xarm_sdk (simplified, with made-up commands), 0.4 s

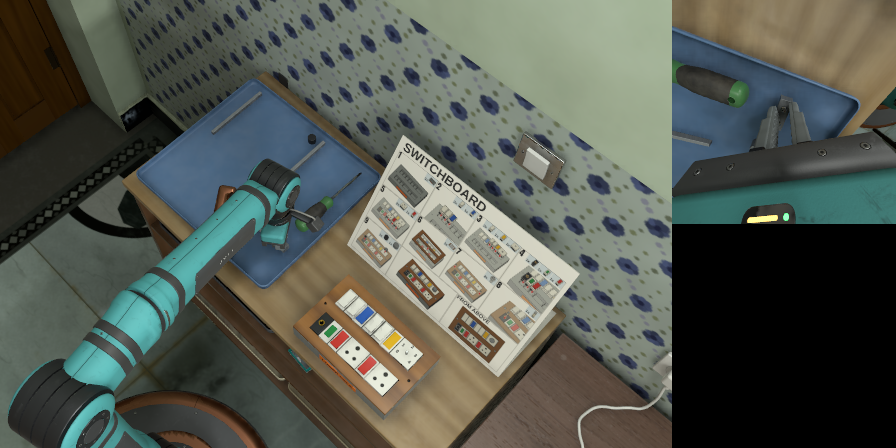R 576 32 35, 0 0 -100, -90 -43 0, 16. Camera 33 -493 1500, 39 27 -88, 58 -82 0
arm.set_servo_cartesian([576.0, 31.7, 35.4, 179.9, -0.2, -64.5])
arm.set_gripper_position(125)

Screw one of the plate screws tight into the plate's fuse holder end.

arm.set_servo_cartesian([576.1, 31.6, 32.5, 180.0, -0.1, -64.5])
